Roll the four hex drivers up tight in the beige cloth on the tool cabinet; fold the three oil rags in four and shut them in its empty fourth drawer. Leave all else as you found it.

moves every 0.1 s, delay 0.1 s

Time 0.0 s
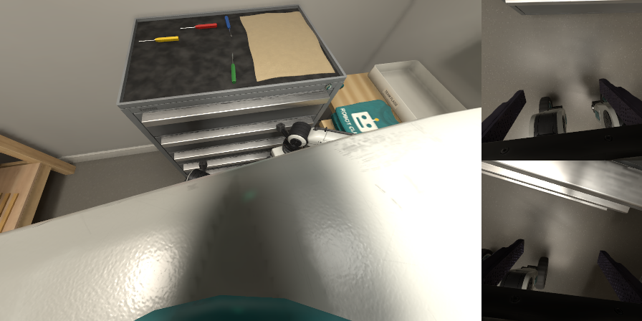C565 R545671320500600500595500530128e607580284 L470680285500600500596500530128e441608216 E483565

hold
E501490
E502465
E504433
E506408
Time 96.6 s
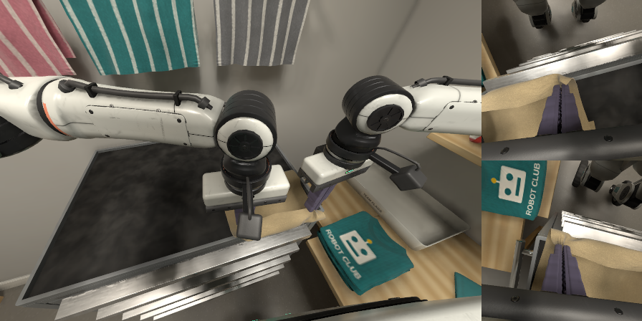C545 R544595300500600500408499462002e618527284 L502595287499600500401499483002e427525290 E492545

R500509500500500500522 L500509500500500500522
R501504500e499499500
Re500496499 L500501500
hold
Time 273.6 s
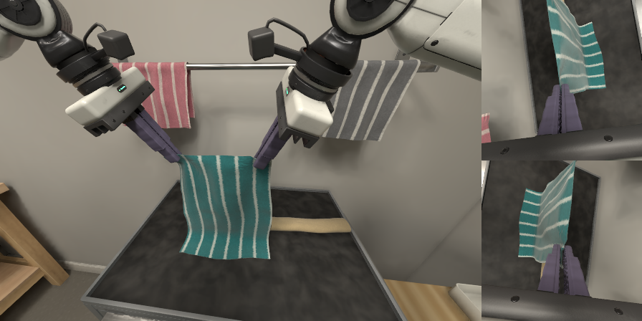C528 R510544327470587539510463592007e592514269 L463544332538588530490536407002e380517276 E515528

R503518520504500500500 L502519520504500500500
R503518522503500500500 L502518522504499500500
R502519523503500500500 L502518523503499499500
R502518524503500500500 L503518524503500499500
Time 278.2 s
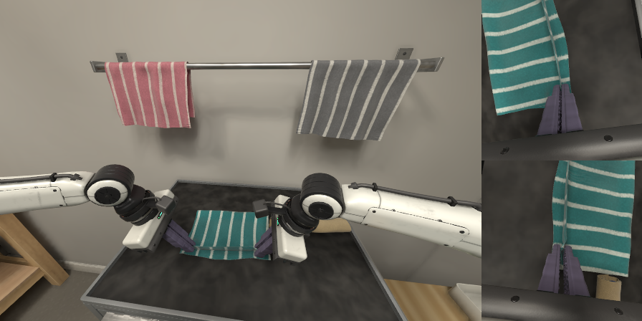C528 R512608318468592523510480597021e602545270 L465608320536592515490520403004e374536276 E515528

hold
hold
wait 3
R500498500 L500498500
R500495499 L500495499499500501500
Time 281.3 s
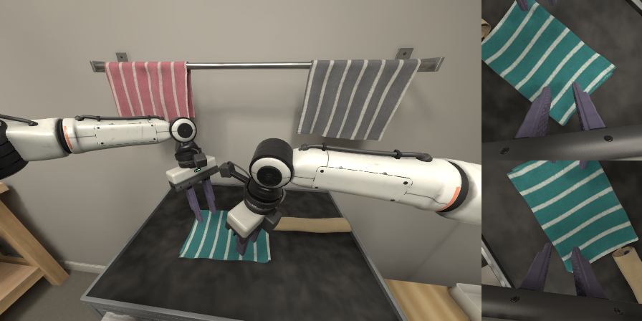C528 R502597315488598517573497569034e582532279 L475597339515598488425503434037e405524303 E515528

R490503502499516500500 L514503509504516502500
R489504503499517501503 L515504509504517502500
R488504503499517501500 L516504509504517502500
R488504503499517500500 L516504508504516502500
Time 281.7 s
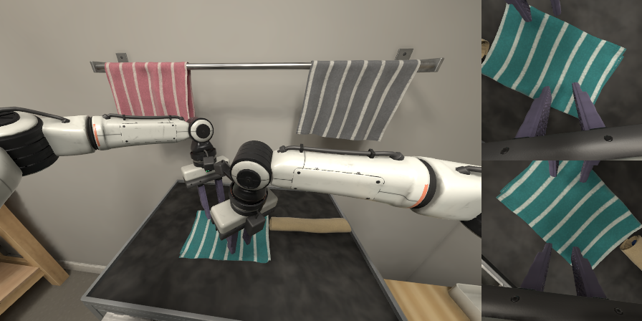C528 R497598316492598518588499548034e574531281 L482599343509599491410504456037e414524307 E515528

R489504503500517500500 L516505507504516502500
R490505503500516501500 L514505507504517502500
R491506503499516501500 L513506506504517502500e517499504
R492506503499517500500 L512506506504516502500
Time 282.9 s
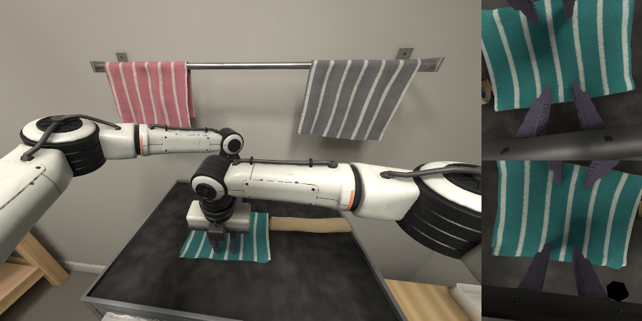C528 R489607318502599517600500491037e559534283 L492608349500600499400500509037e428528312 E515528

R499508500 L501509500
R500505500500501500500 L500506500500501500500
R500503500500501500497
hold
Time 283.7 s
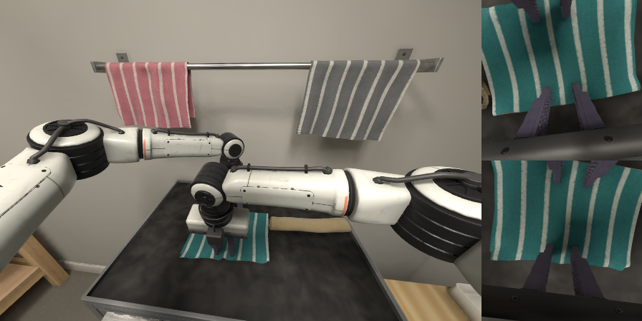C528 R489609319502598518599500489031e559535284 L493610349500600500401500511036e429529312 E515528

hold
R501502500499499500495 L499504500499500500495
hold
R500502500500500500500
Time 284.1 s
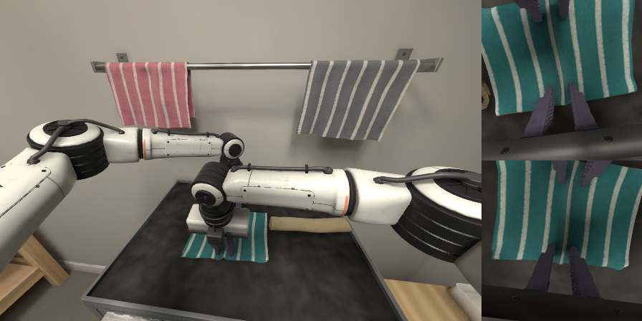C528 R489609319502599517599500489026e559535284 L493610349500600500401500511026e429529312 E515528

hold
R501502500500500500494 L499504500500500500494
hold
hold
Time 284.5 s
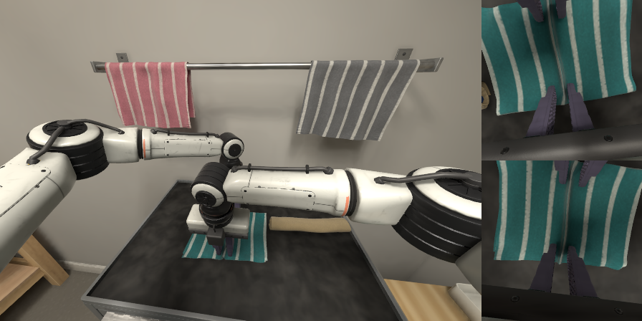C528 R489609319502598518599500489020e559535284 L493610349500600500401500511020e428529312 E515528

hold
R500503500499500500496 L499504500499500500495
hold
hold
hold
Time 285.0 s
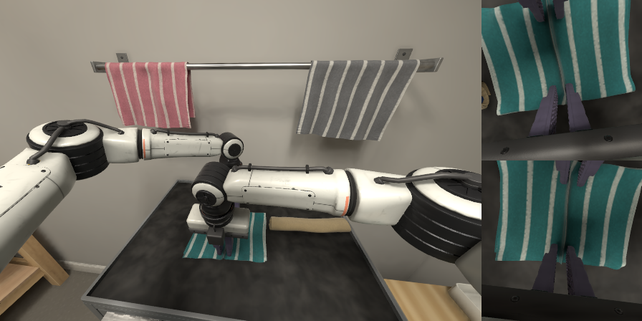C528 R489609319502598517599500489016e559535284 L493610349500600500401500511016e428529312 E515528

R500502500500499499494 L499504500500499501494
hold
L499504500500500500500
hold
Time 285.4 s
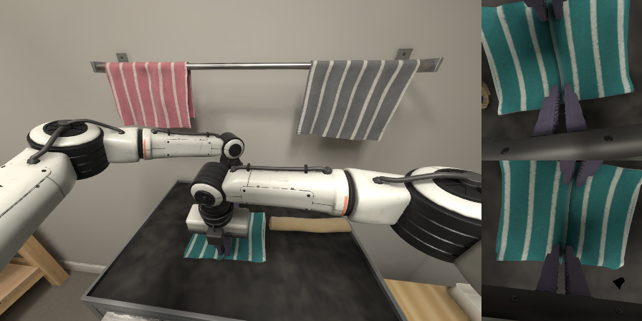C528 R489609319502598518599500489010e559535284 L493610349500600500401500511010e429529312 E515528

R501503500500500500497 L499504500499500500497
hold
R501503500499500500503
hold
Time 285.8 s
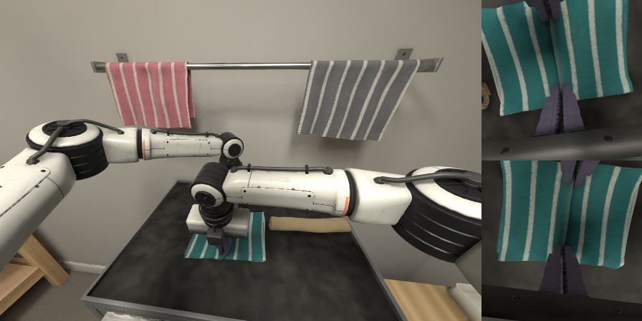C528 R489609319502598518599500489005e559535284 L493610349500600500401501511006e428529312 E515528

R501503500499500500497 L499504500500500501497
R501503500500500500497
hold
L499504501499499500500
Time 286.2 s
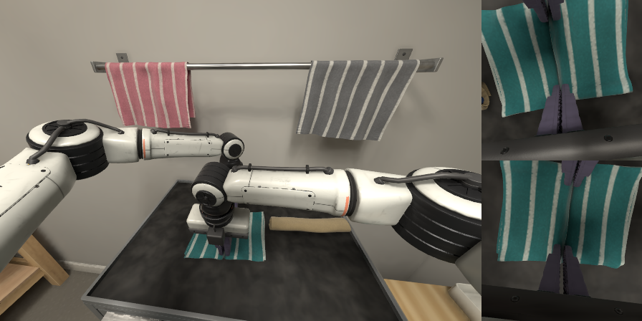C528 R489609319501598518599501489003e559535284 L493610349500600500401500511003e428529312 E515528

hold
L499504501500500500504
hold
R500503500499499499504
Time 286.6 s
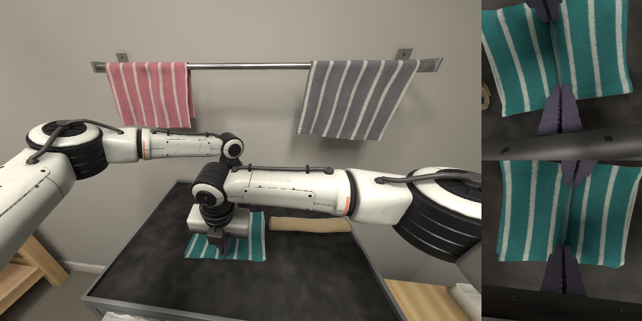C528 R489609319501598518599501489003e559535284 L493610349500600500401500511003e428529312 E515528

hold
hold
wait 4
R500498500 L499500501
R500493500 L499495501e503494500
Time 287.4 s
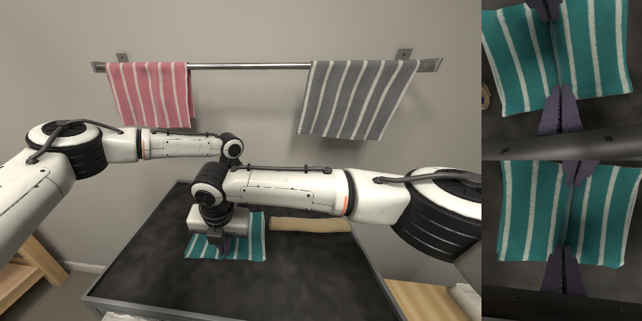C528 R489609319502598517599500489003e559535284 L493610349500600500401500511003e428529312 E515528

R500484499 L499486501
R500475499 L500477500
R501472499 L501473499
R501473500 L500472500500499500500
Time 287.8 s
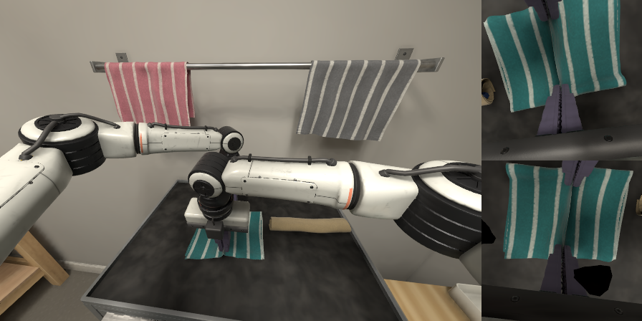C528 R489601318502598517599500490003e559531283 L492603349500600500401500511002e428525311 E515528

R501473500500498500500e500484497 L500473500500498500500
R502473500500496500500 L500472500500496500500
R506471499499493500500 L501470499499493501500e505484495
R511471498499491500500 L502468499500491501500e506482495
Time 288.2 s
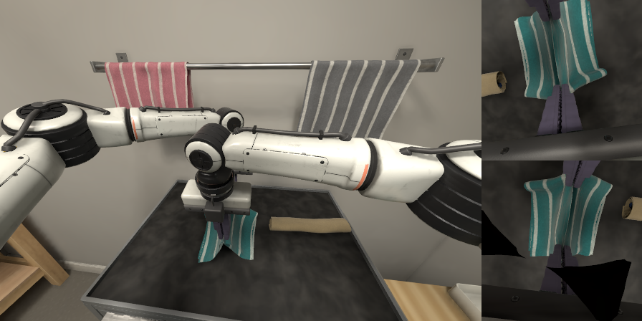C528 R490589318501599517600500494003e561525282 L493590348500600500400500506002e429519309 E515528

R515475499499490500500 L502472499500489500500e504486496
R516480499499489500500 L502478499500488500500e504489496
R517489499499488499500 L503487498499487500500
R518495500499486499500 L505494497499485500500
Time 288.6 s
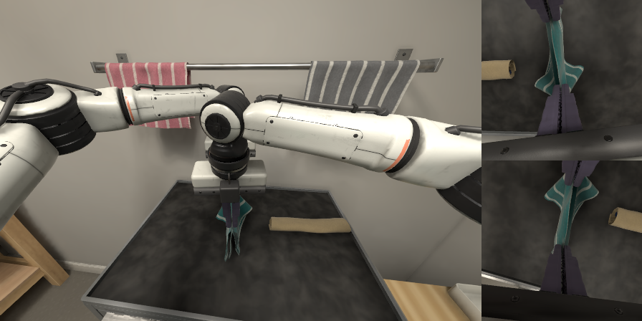C528 R496579318498599516599500510003e568521280 L493579348500600499401500489002e430514308 E515528

R521498501498484500500 L507498496500484500500
R524498500498483500500 L508498495500483500500
R526498501499483499500 L510498494499483500500
R527499501499483499500 L511499493499484500500
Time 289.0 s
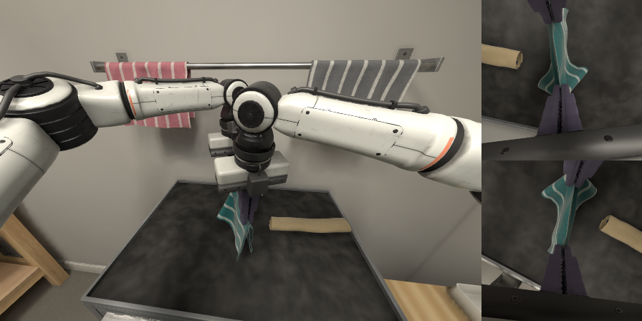C528 R505577318495599513595500531003e576523279 L496578346500600499405500468002e432513308 E515528

R529499501499484499500 L512499493499484499500e508493498
R530499501499484499500 L513499493499483499500e508493498
R530499501498483499500 L514499491499483500500
R530500501498483499500 L515500491499484500500
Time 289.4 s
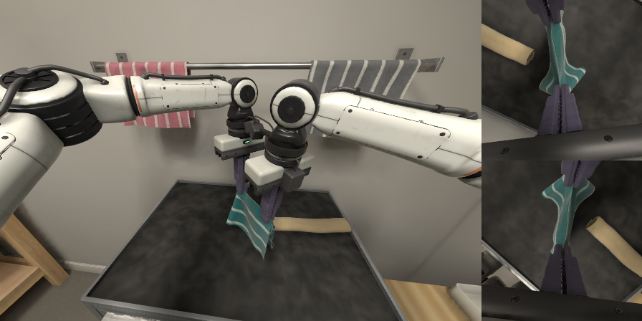C528 R517577319493599511584500554003e586526276 L501577343502600498416500445002e435511307 E515528

R529500501499483499500e521503490 L515500491499484499500
R528499500499483499500 L515500490500483499500
R527499500499484498500 L514500489500483500500
R527501500499484498500 L515500489499484500500
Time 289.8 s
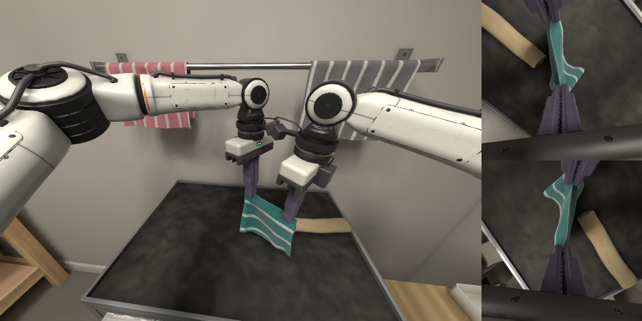C528 R532577319492599506565500576003e597528272 L509577339503600498436500424002e440510307 E515528

R527502500499483498500 L516501488499484499500
R527502500499483499500 L517502486500483499500e510492495
R526502500499483498500 L518502484500483500500
R526503500500483498500 L519502483500483500500
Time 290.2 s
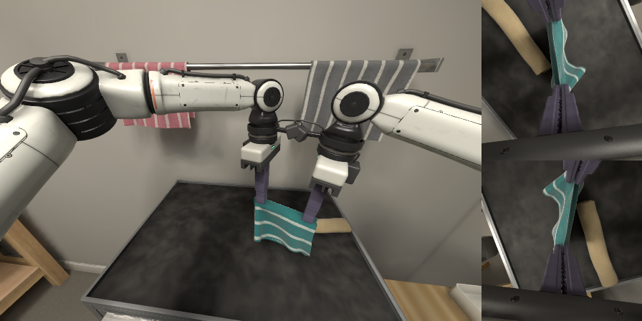C528 R543577319493600503544500590003e603530268 L516577333504600498457500410002e445507305 E515528

R526503500500483498500 L519503483500483499500
R525503500499484498500e511501491 L519503483499484499500
R518503500499488499500 L515502487499489500500
R511502500500492499500 L509502492500493500500
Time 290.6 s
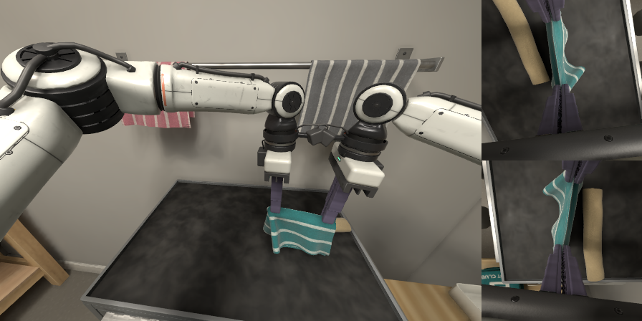C528 R554578319495600501521500598003e607531265 L524578325505600498480499402002e450505303 E515528

R505501500 L504501496
hold
hold
hold
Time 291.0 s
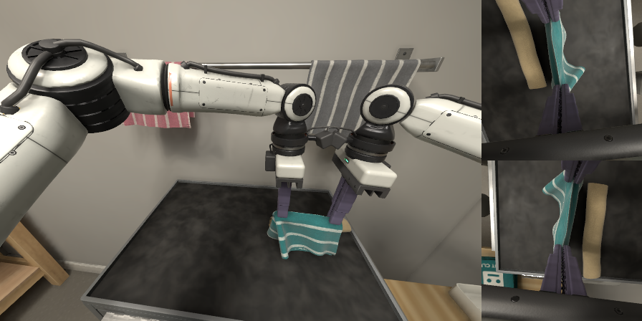C528 R556579319495600501516500599003e608532265 L526579324505600499484500401002e451505303 E515528

hold
hold
L499500500500499500500
hold
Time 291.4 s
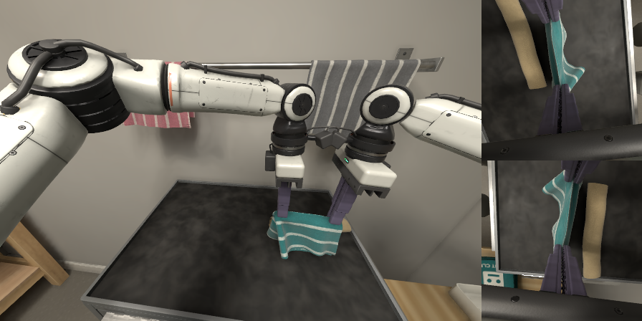C528 R556579319495600501516500599003e608532265 L526579324505600499484500401002e451505303 E515528

hold
hold
hold
hold
hold
